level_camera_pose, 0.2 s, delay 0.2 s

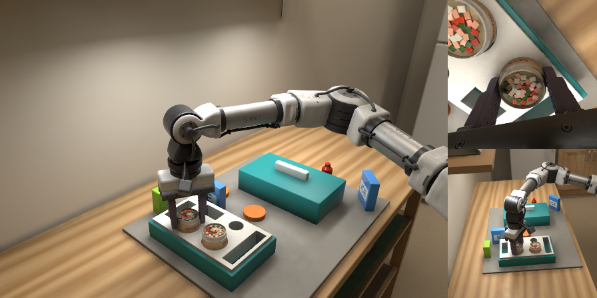R -74 477 632, 1 100 -1, -95 1 -32, 51. Base. Camera 1413, 0 43 90, 100 -1 0
R482619408501600499405501468051 B500500500

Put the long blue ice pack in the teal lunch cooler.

R482618408501600499405501468066
